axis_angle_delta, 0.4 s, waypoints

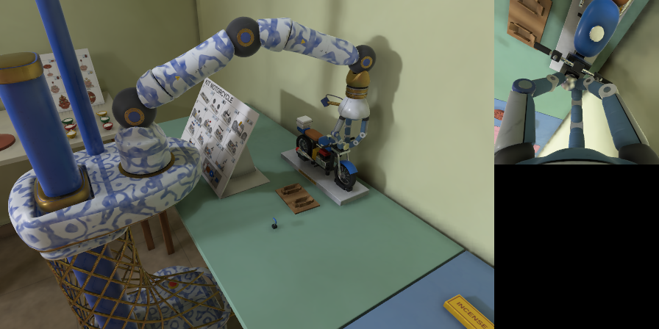R 626 -226 170, -4 -4 -100, 100 -7 -3, 12, tips 0 -29 146, 6 2 145, -6 4 146. Base. Camera -70 -856 674, 40 74 -54, 87 -49 -3

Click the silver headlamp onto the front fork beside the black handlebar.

position: 0.1 -0.1 -1.5; rotation: 0.83 -0.52 -0.21 0.1; gripper: 1.5; thumb: 0.0 2.6 -1.3; index: -2.1 -1.5 -1.8; middle: 2.3 -1.9 -2.1
base: 0.0 0.0 0.0
